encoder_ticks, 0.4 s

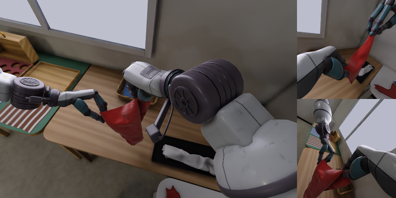R joints 131 54 -85 114 103 -49 -11, 684 -60 418, 22 18 -96, 32 91 24, 0, tips 20 47 154, 30 63 155, 6 61 155. L joints 150 58 -137 129 29 -10 126, 622 63 256, -10 -75 -66, -98 17 -5, 0, tips 20 -51 154, 31 -64 155, 7 -61 154. Torso joints 410. Base. Camera 447 -190 777, 54 22 -81, 46 -89 7
3542,2661,1082,3343,3224,1493,1920,0,20,47,154,30,63,155,6,61,155,3759,2710,490,3513,2382,1933,3480,0,20,-51,154,31,-64,155,7,-61,154,410,0,0,2048

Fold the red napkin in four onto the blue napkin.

3554,2665,1070,3356,3189,1493,1993,0,22,59,151,29,56,152,6,58,153,3798,2698,460,3523,2397,1917,3473,1,23,-68,148,29,-51,150,7,-58,153,410,0,0,2048
